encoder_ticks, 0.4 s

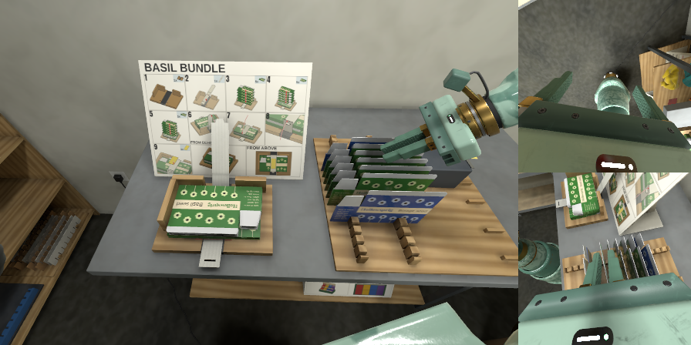R joints 119 98 -117 117 -77 68 -85, 391 -354 199, 31 64 -71, 94 -32 11, 13. L joints 67 8 78 95 60 141 69, 310 586 101, -6 -5 -100, 67 -74 0, 110. Torso joints 354. Base. Head -15 50. Camera 135 -20 536, 62 -17 -77, -26 -97 0
3401,3166,714,3375,1168,2820,1085,13,2805,2144,2938,3132,2732,3656,2839,110,354,0,0,2048,1877,2617

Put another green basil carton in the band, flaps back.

3406,3202,654,3124,1256,3060,721,13,2802,2144,2937,3131,2736,3656,2841,110,355,0,0,2048,1879,2617
